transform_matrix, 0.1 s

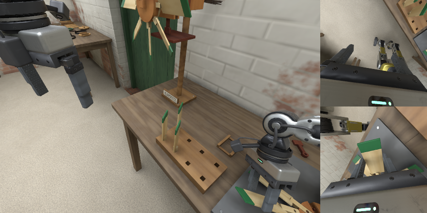R 345 -172 108, -46 -5 -89, 84 31 -45, 50. L 277 294 376, 0 0 -100, 0 -100 0, 110. Base. Camera 120 29 539, 73 26 -63, 34 -94 0
right matrix: -0.299 0.836 -0.460 0.345 0.949 0.311 -0.051 -0.172 0.101 -0.452 -0.886 0.108; gripper: 0.050
left matrix: 1.000 -0.001 0.001 0.277 -0.001 -1.000 0.000 0.294 0.001 0.000 -1.000 0.376; gripper: 0.110
base: 0.000 0.000 0.000

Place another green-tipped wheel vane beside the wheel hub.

right matrix: -0.323 0.846 -0.424 0.340 0.942 0.245 -0.230 -0.203 -0.091 -0.473 -0.876 0.087; gripper: 0.040
